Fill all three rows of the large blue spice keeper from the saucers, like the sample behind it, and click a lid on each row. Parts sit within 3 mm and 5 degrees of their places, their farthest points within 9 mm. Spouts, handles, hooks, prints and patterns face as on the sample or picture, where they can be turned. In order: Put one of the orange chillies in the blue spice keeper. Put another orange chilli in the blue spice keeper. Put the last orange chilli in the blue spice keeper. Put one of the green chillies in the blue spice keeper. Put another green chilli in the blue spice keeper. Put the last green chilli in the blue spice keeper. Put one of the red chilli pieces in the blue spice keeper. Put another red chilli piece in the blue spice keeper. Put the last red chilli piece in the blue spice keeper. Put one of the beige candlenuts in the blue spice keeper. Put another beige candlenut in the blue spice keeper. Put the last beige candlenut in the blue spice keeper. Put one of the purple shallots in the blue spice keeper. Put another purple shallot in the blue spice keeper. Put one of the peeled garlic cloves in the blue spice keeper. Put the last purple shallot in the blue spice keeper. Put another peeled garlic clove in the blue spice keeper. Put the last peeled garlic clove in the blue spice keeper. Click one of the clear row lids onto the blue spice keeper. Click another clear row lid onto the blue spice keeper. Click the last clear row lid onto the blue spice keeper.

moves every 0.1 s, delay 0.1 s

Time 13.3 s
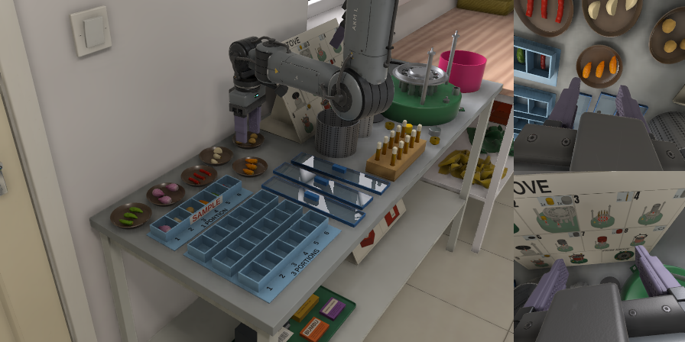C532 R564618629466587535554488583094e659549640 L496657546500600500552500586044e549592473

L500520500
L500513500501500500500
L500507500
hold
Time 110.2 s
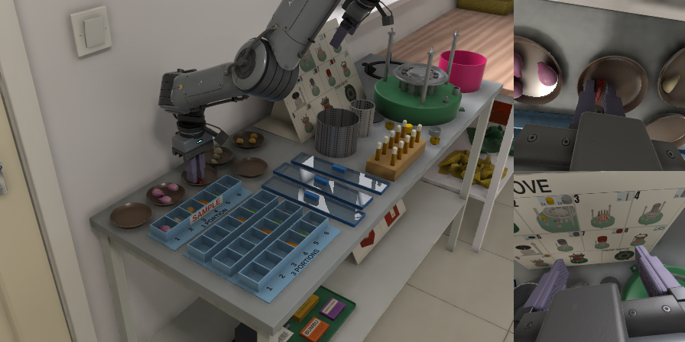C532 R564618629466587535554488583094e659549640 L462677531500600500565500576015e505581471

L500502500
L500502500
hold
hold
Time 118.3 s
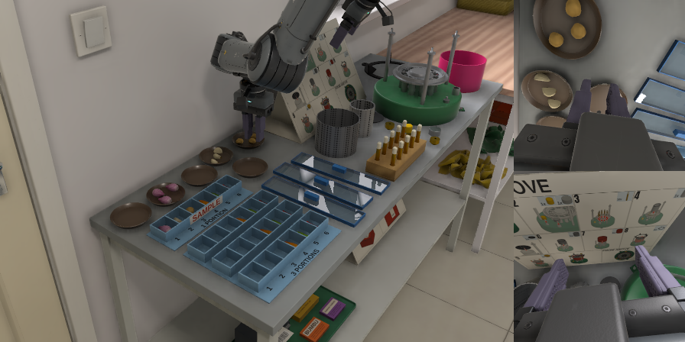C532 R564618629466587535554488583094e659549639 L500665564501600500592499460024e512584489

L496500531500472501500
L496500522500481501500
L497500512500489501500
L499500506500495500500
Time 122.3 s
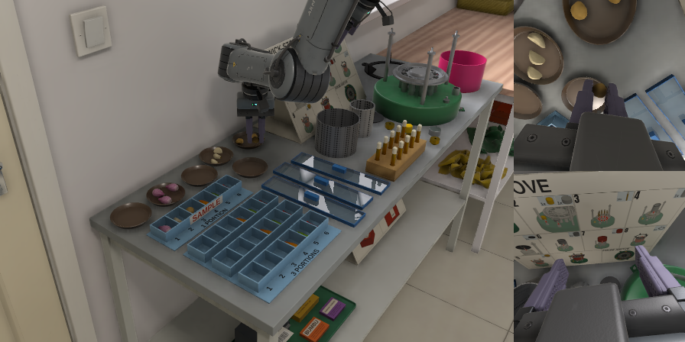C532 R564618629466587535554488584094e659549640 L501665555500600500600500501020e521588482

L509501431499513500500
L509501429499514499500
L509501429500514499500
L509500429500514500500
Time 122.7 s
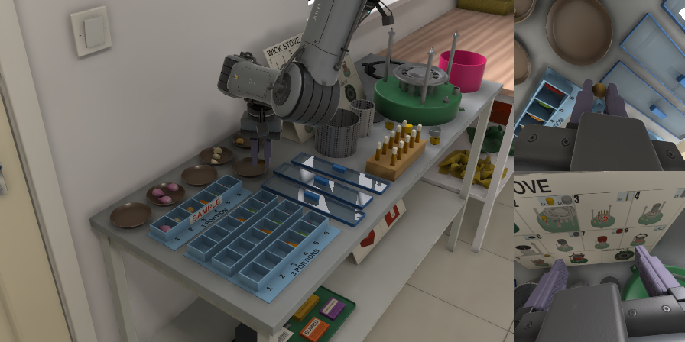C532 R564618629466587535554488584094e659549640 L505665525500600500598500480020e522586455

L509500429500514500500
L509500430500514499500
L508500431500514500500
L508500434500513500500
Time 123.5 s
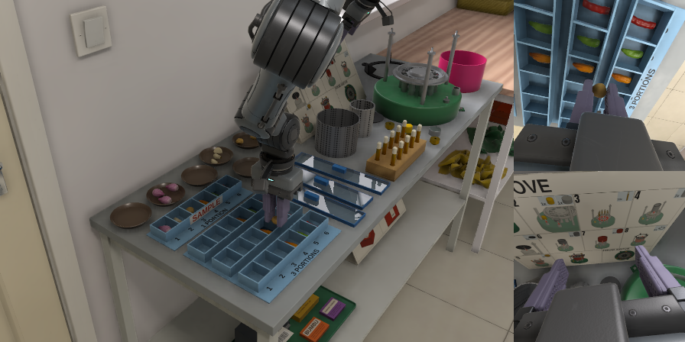C532 R564618629466587535554488584094e659549640 L512665468500600500583500444020e514547410

L503507475500505500500
L502509484500503500500
L501507491
L501505496
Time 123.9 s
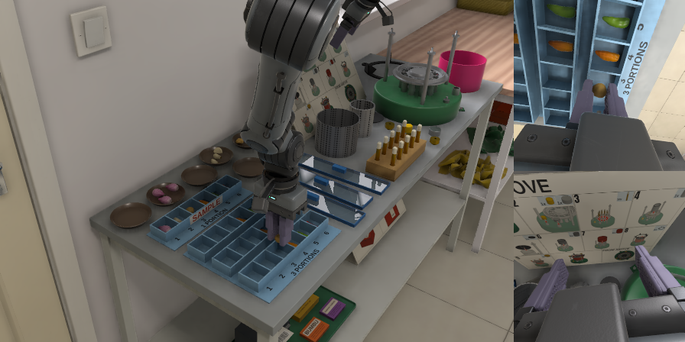C532 R564618629466587535554488583094e659549640 L513668458500600500579500439020e512540407

L501503499500500500500
hold
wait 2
L500501499
L500504498
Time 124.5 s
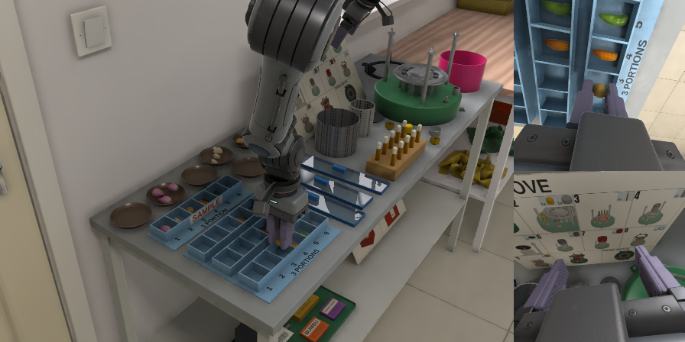C532 R564618629466587535554488583094e659549640 L513669458500600500579500439020e513541407

L500509498
L500513499
L500515500
L500514500
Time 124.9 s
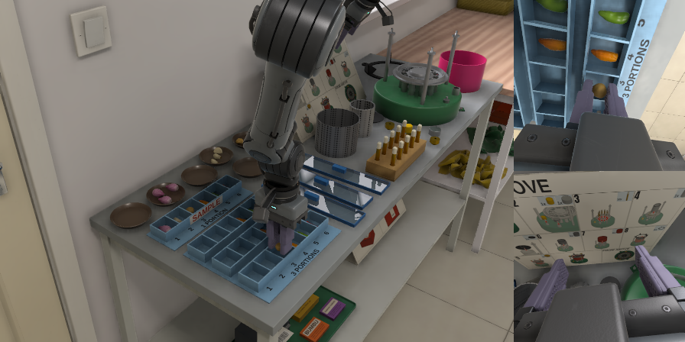C532 R564618629466587535554488583094e659549640 L513673457500600500579500439020e514543407

L500510500
L500506500500500500503
hold
hold
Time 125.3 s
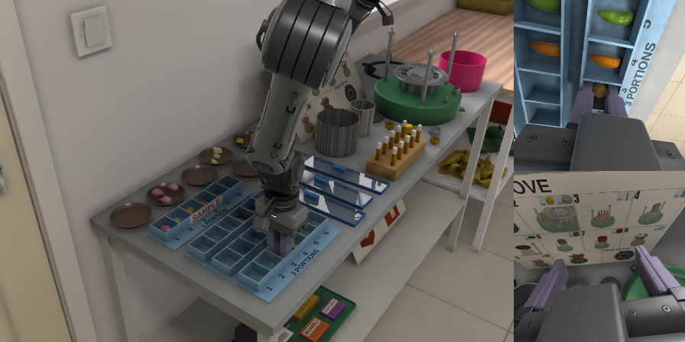C532 R564618629466587535554488583094e659549640 L513678457500600500579500439020e517548408

hold
hold
hold
L500496500
L500491500
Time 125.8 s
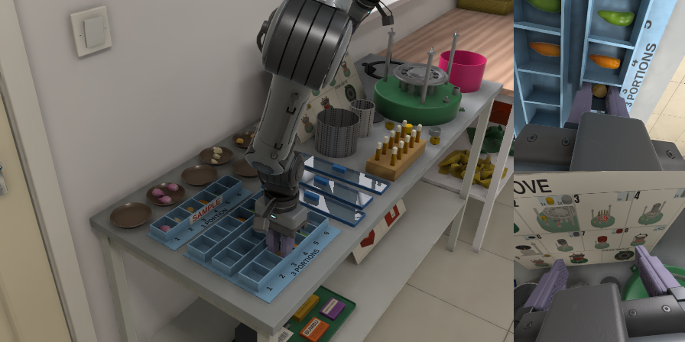C532 R564618629466587535554488583094e659549640 L513677457500600500579500439023e516547408

L500483499
L500477500500500500504
L500476500
L500479502500499500500
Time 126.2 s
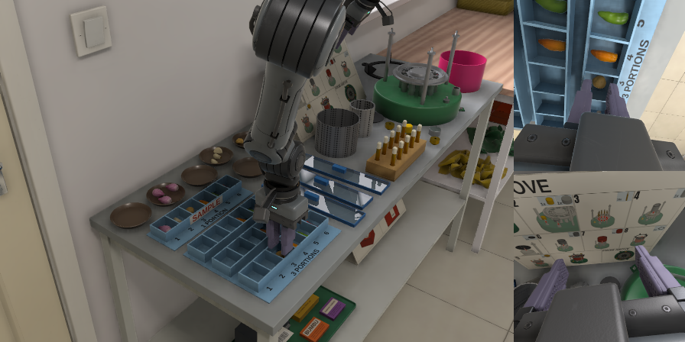C532 R564618629466587535554488583094e659549640 L513671457500600500579500439023e513542407

L499487506500498500500
L498495511500496500500
L498499519500493500500
L497500527500491500500
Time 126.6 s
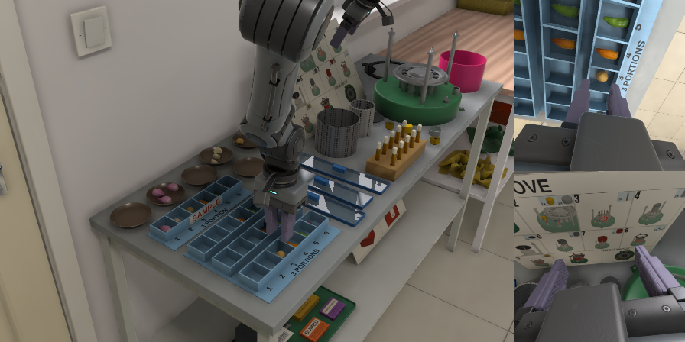C532 R564618629466587535554488583094e659549640 L513664461500600500582500442027e511540407

L496500537500488500500
L495500546500485500500
L494501555500481500500
L493501561500479500500
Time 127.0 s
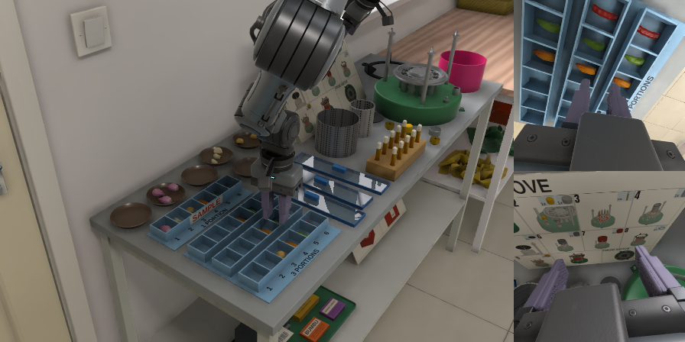C532 R564618629466587535554488583094e659549640 L511664478500600500592500460027e517556414

L492500567500478500500
L492500569500476500500
L492500570500476500500
L492500570499476500500
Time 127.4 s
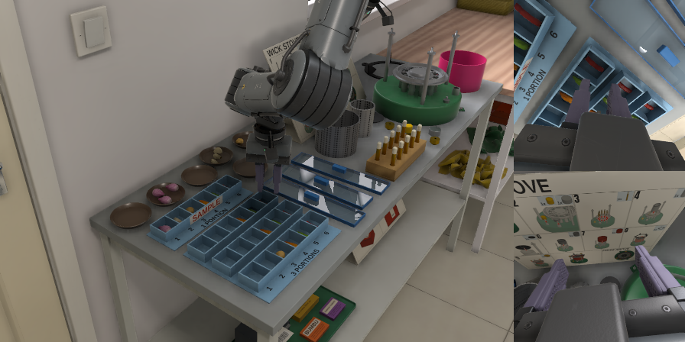C532 R564618629466587535554487583094e659549639 L508665504500600500599500490027e522574430

L492500571500476500500
L493500571500476500500
L493500570500475500500
L493500570500476500500
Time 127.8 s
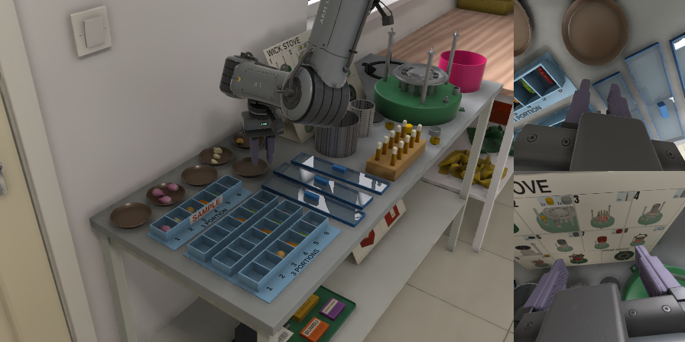C532 R564618629466587535554488583094e659549639 L504665538500600500595500531027e527590468

L492500567500477500500
L493499563500478500500
L493499556500480501500
L494500549501483501500
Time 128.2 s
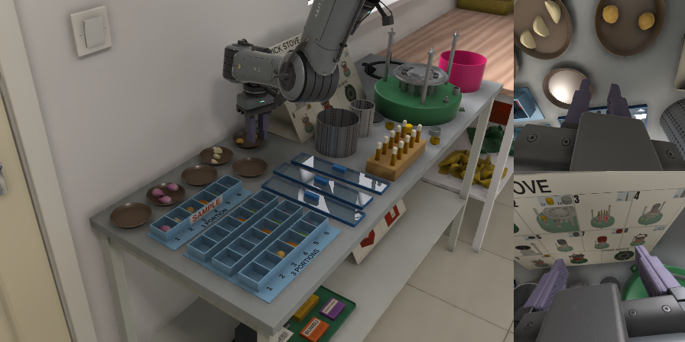C532 R564618629466587535554487583094e659549640 L501665564501600499581500558027e526589488

L495500540501486501500
L496500531501489500500
L497500522500493500500
L498501514500495501500
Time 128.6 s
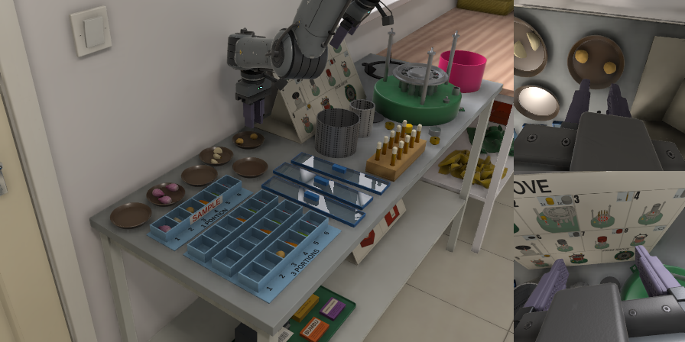C532 R564618629466587535554488583094e659549640 L499664583500600500566500575027e522584504

L499500507
L499500502501499500500
hold
L500500500500500500500
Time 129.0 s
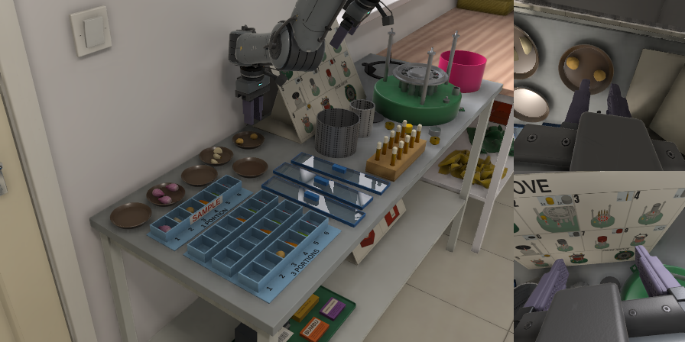C532 R564618629466587535554488583094e659549640 L499664587500600500563500578027e522582507

hold
hold
L500501500502500499500
L499503499504499497500
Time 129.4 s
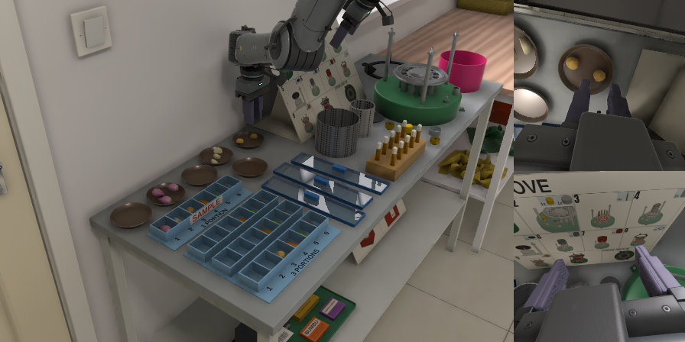C532 R564618629466587535554488583094e659549640 L499664587500600500563500578027e522583507

L500506497507499494500
L500509496510498492500
L501512496511498491500
L501514498510498492500
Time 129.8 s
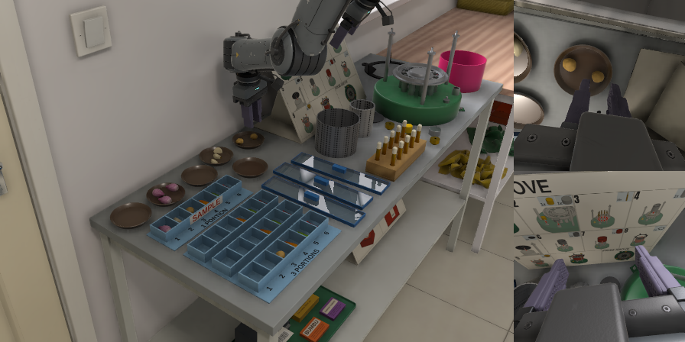C532 R564618629466587535554488583094e659549640 L499668586510599512560484578027e523585502

L502515501506499495500
L502515503503500498500
L502513504
L502511502
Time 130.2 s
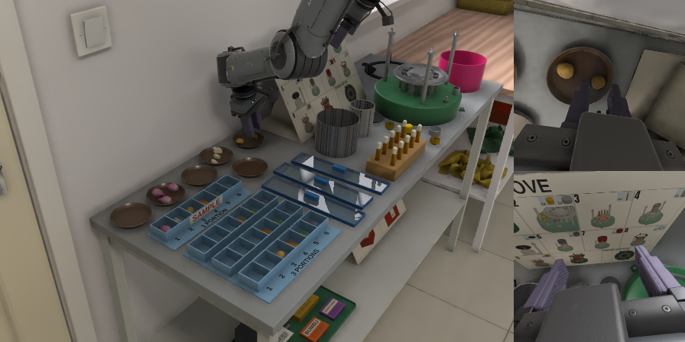C532 R564618629466587535554488583094e659549640 L499674586516597520558474577027e522584503

L502507501
L501503501
L500501501
hold
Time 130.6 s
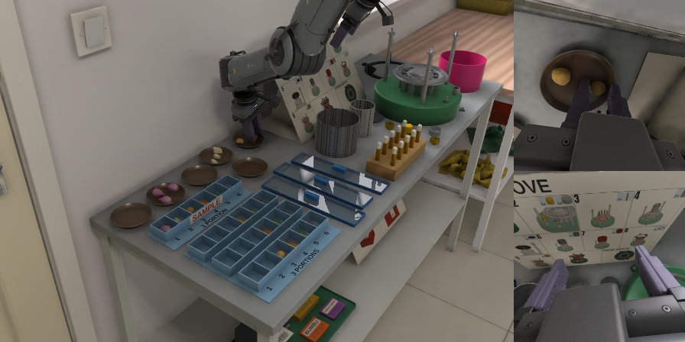C532 R564618629466587535554488583094e659549640 L500677587516597520558474577027e522584504

hold
L500500500500500500492
hold
hold
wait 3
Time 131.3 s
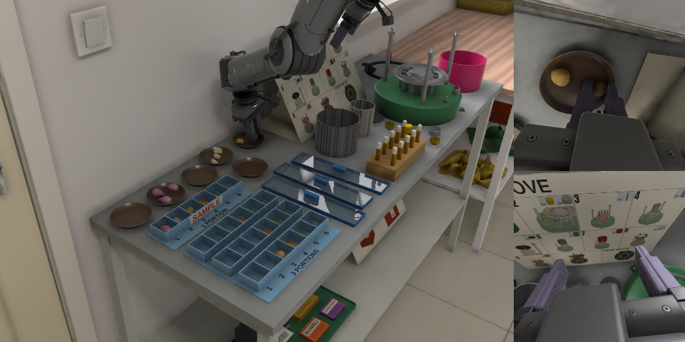C532 R564618629466587535554488583094e659549640 L500677587516597520558474577019e522584504

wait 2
L500496499
L500491499
L500484500
L500478499500499500500
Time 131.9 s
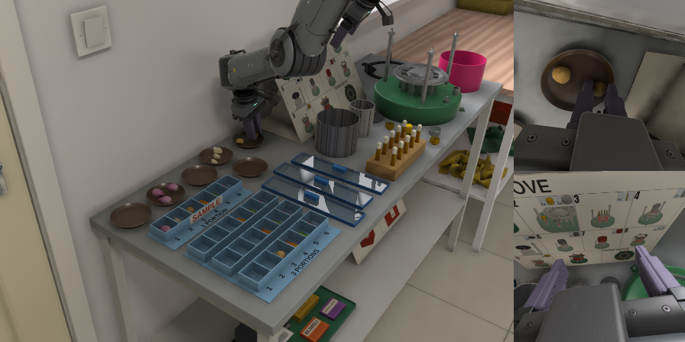C532 R564618629466587535554488583094e659549640 L500675587516597520558474577019e522584503

L500476495500498500500
L500480489499496500500
L500488480498493501500
L499495472498489501500
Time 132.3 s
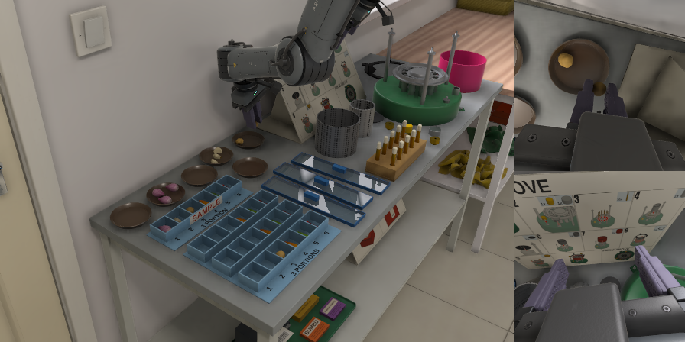C532 R564618629466587535554488583094e659549640 L500665584515597521555475579019e526587499

L499500461498485501500
L500501452497482501500e522509458
L500501443497479501500
L499501437496477501500
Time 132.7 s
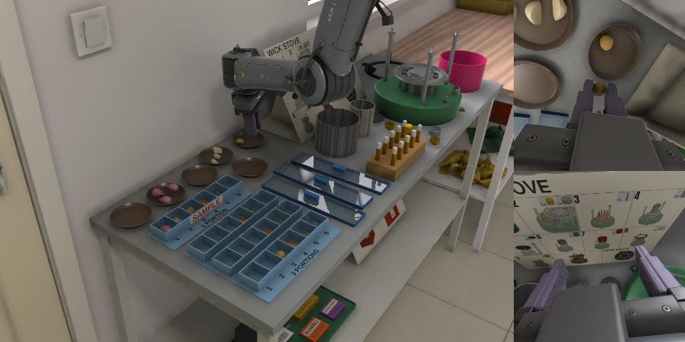C532 R564618629466587535554488584094e659549640 L500664568509598520537479590019e535591484

L500501433495475501500
L500501432495474501500
L499501431496474500500
L499500429496474500500
